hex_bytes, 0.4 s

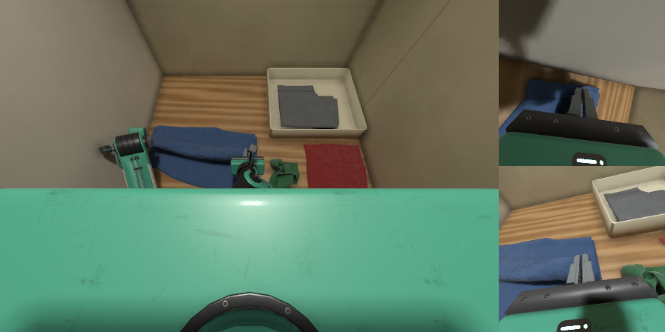R -6 633 340, -1 54 84, 100 1 0, 4. L -432 661 399, -35 78 52, 0 -56 83, 4. Base. Head 0 66. Camera 749, 0 91 41, 100 0 0

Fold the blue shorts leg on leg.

58F80E7388018697F8FF28016698167807FA7D0F2D800800800800800
